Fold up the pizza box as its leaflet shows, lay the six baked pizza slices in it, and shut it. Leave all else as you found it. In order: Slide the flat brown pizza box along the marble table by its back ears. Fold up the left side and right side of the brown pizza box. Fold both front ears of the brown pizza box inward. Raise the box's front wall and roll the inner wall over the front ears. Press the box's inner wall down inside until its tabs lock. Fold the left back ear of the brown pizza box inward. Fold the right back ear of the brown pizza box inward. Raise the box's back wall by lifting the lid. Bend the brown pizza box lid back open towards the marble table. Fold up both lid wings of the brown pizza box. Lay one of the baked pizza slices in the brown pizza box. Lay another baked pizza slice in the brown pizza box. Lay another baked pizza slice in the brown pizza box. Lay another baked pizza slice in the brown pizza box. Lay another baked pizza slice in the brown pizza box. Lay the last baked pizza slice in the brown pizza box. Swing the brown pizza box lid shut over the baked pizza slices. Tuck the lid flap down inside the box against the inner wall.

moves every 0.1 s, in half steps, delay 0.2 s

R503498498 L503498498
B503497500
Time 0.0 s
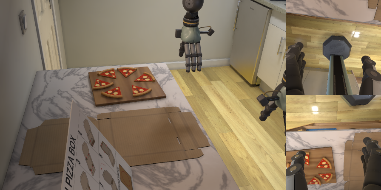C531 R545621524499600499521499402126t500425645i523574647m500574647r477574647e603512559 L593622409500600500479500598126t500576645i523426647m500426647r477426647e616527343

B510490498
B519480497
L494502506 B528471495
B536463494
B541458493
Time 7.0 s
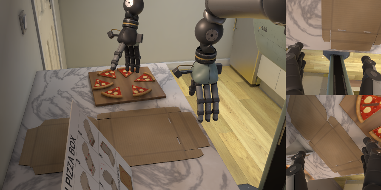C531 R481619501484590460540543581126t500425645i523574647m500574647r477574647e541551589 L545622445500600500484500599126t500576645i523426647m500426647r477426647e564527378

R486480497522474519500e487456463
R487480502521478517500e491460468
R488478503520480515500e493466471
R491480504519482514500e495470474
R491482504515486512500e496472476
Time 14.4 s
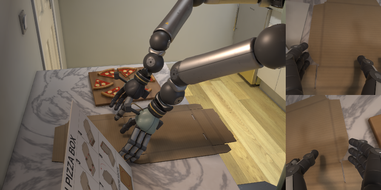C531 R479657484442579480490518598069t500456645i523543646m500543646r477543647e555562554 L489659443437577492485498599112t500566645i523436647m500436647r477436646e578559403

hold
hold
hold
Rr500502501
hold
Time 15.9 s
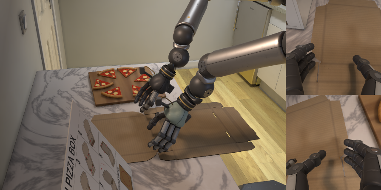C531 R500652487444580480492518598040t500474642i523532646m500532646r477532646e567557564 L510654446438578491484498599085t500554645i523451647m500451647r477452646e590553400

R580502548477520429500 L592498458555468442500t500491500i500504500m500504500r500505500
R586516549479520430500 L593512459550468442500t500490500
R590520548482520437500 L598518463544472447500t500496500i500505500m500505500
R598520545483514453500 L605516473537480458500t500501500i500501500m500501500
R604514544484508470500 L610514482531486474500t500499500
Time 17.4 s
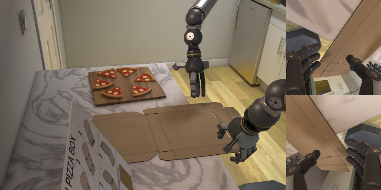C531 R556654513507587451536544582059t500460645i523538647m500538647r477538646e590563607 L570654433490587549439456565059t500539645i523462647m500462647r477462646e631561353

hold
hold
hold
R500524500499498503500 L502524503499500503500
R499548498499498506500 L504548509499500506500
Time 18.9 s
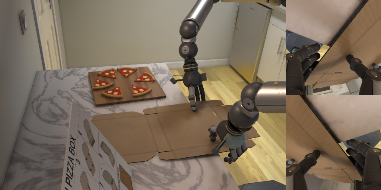C531 R556664504518589458539533586059t500460645i523538647m500538647r477541646e579568593 L568664443501589545433467567060t500539645i523462647m500462647r477460646e617566363

R504492488527496497500r500494500e463478431 L500492514475504488500t500501500r500505500
R504492485529494500500r500492500e467474426 L499494517473506489500r500508500
R507492481529494500500t500499501r500491500e468478420 L501492519473506489500r500509499
R507492481529494500500r500489499 L500492522473506489500r500511499
R508490476528494496500t500498501r500488499 L499492527476506485500r500512499
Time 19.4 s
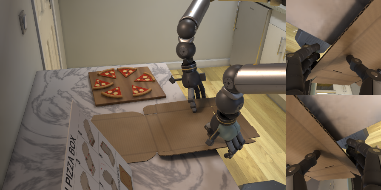C531 R556662503523595477537513592059t500461644i523538647m500538647r477544647e571563579 L567661445513594530432486572059t500539645i523462647m500462647r477456647e605561374

R506490469525496491500r500487499e473478398 L494490528479506483500t500502501r500512499
R493492464519498489500e480474395 L481492525486504483500r500512499
R481492457511500491500r500487499e487486405 L469494518493502486500r500513499e465492574
R482494455506500491500t500496501r500485499 L469496518498502489500t500504501r500515499
R487496456r500482498 L477496523r500517498
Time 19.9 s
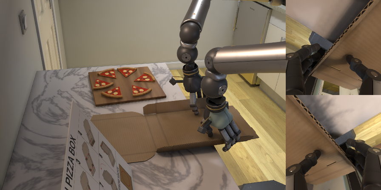C531 R556660497527596498533493594057t500462645i523538647m500538647r477544647e566557559 L566659449525596512436507576058t500538645i523462647m500462647r477456647e594558391

R497498466501502497500r500479498 L488498525t500506501r500519498
R505498475t500496500r500478497 L496498522r500520497
Rt500500499i500499500r500492499 Lt500505500r500521497
R503498498t500507499i500497500m500497500r500499500 L503498505r500520497
R499500520498502504500t500508499r500502500 L507500481499498503500t500497500i500502500m500502500r500505500
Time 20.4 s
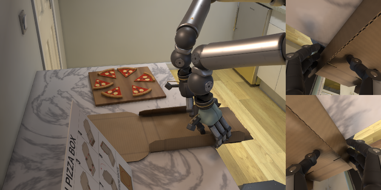C531 R553659489531595501532489594061t500459646i523538647m500538647r477543647e565557547 L560659453529595510437511577060t500540645i523462647m500462647r477457647e590557400

R497500543497502509500t500499500i500501500m500499500r500495500 L509500460500498507500t500489499i500504500m500504500r500502500
R498498554492506513500t500497500r500493500 L514494449503494512500t500484498i500507499m500507499r500501500
R502490557488514515500m500501500r500492500 L520486448505486518500t500488498i500505499m500505499
R517466544487530521500r500494500 L530466466503470522500t500504500i500498500m500498500r500501500
R532448534491546526500r500498500 L542448479499452524500t500509501i500494501m500494501r500499500
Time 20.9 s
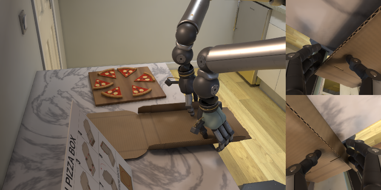C531 R552659496526597497535493593057t500462645i523537647m500537647r477541646e566556557 L562659446523597512435506576051t500535645i523466647m500466647r477463647e594556391

R543450539492560520500r500501500 L554448476502440521500
R546464551492566510500 L560464464505434511500i500497500m500497500
R541484557494558499500 L557486459506442501500r500499500
R530500552496544493500e538504561 L547500462506456494500e555506453
R516504530498524494500e520500530 L525504476504476495500
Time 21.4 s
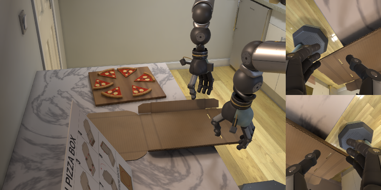C531 R559649508504598482572510569059t500461645i523537647m500538647r477537647e576554588 L573648437498598518409491540059t500539645i523462647m500462647r477463647e613554366

L508500490
R503500501 L502500499
R503500501500500500500
L503498501500500500500
R504502502 L503502501
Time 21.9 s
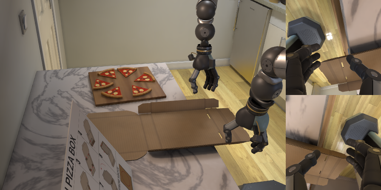C531 R562649515503598480585508552059t500461645i523537647m500538647r477538647e581555597 L578649431496598520402492520060t500539645i523462647m500462647r477463647e622554359

R503524505500504500500 L498524504
R503548505499508498500 L496550508499498498500
R504556502499508498500 L493558512
R506552494500506500500 L491554518
R507528481 L494528528
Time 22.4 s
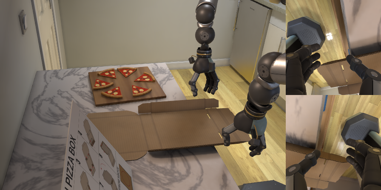C531 R563654516503598479586507550059t500461645i523537647m500538647r477538647e581558597 L578654432497598520402493520060t500539645i523462647m500462647r477463647e620557361

R508500468500502500500 L496500534
R508484468 L498484533
R508482476 L501480526
R503486486t500499500 L499484517
L501492509
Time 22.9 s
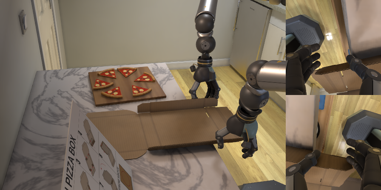C531 R564660511503598479588507546059t500461645i523537647m500538647r477538647e578562592 L576660439497598520402493519060t500539645i523462647m500462647r477463647e613561366

hold
Rt500498501 Lt500501500
R502496496500502500500t500501501i500498500m500498500r500498500 L501498502502498499500t500498500i500502500m500502500r500502500
R502496489501520497500t500505500i500495500m500495500r500495500 L499496510501480494500t500495500i500505500m500505500r500505500e491498508
R502494482502540492500t500508500i500491500m500491500r500492500 L498494516502460492500t500492500i500509500m500509500r500509500e486500514
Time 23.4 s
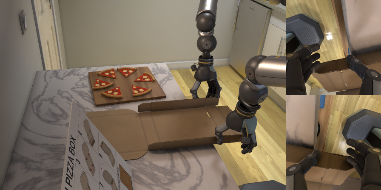C531 R564659509503598479588507546058t500462645i523537647m500538647r477538647e577561591 L575658441497598520402493519060t500539645i523462647m500462647r477463647e612561367

R499494481501550490500t500510500i500489500m500489500r500489500 L495494518501450490500t500490500i500511500m500511500r500511500e486506514
R498496482501552490500t500505500i500495500m500495500r500490500 L494496516501448490500t500499500i500501500m500501500r500501500e486506514
R499496484502552489500t500505500i500495500m500495500r500495500 L493496514502446489500t500489498i500505499m500505499r500506499
R496494483502552489500t500505498i500498499m500498499r500498499e491502482 L490494514502448489500t500479493i500510497m500510497r500512497
R494494484501552490500t500515495i500493498m500493498r500494498e492500484 L491496511502448489500t500473490i500515496m500515496r500516496
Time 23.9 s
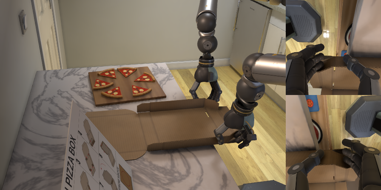C531 R564658506503598479599500513040t500470645i523527647m500528647r477529647e576563589 L574658444497598520401500484043t500531645i523471647m500471647r477470647e610561369

R493494486501552490500t500523492i500489497m500489497r500489497 L491498511501448490500t500479492
R492494488502554489500t500522492i500490497m500490497r500489497 L489496509501448490500t500487496i500508499m500508499r500510498
R491496489502548492500t500517494i500491498m500491498r500489497 L489496509501452490500t500496501i500503501m500503501r500506500
R496496491501530494500t500507498i500496500m500496500r500494499 L493498507501470494500t500502504i500500502m500501502r500502501
Rt500501501i500500502m500498501r500499501 L499498506501490497500t500504503i500498502m500499501r500499501
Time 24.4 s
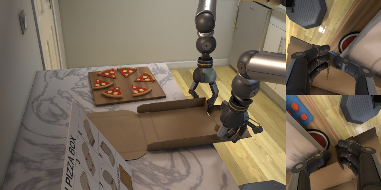C531 R562657503503598480593489464015t500485641i523517644m500518644r477521645e574564586 L571657447497598520422510439008t500509638i523485643m500484643r477483644e608564371

Rt500498502i500503502m500500501r500502502 Lt500504502i500497501m500498501r500498501
Rt500496503i500504502m500501501 Lt500504501i500497501m500497501r500497501
Rt500496502m500502501r500502501 Lt500503501i500497501m500497501
Rt500497501i500503501m500503501r500502500 Lt500502501i500497501m500497501r500498501
Rt500498500r500502500 Lt500502501
